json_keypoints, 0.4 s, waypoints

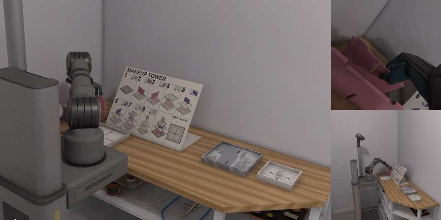R 544 411 89, 17 -1 -98, 98 -4 17, 0, tips 13 32 103, 18 42 105, 4 43 104. Base. Camera -763 -842 736, 79 51 -36, 56 -83 6
{"arm": {"points": [523.8, 412.7, 207.3, 534.6, 411.5, 87.4, 554.3, 410.6, 90.8], "thumb": [13.3, 32.4, 103.3], "index": [17.9, 42.2, 105.4], "middle": [3.8, 43.3, 104.4]}, "base": [0.0, 0.0, 0.000]}

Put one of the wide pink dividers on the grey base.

{"arm": {"points": [524.6, 412.4, 227.5, 534.6, 411.6, 107.5, 554.3, 410.5, 110.8], "thumb": [22.9, 77.0, 63.9], "index": [12.9, 4.1, 74.4], "middle": [5.4, 24.2, 91.4]}, "base": [0.0, -0.1, 0.000]}
